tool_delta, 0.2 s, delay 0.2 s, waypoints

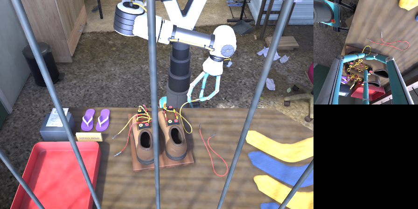R 179 859 859, -21 97 -11, -5 -12 -99, 38, tips 0 -10 200, 0 6 197, -52 30 200. Base. Camera 1835, -1 72 69, 100 2 0

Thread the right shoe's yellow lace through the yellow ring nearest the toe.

R506469557499499494486t500505499i496493498m501500500 B500500500
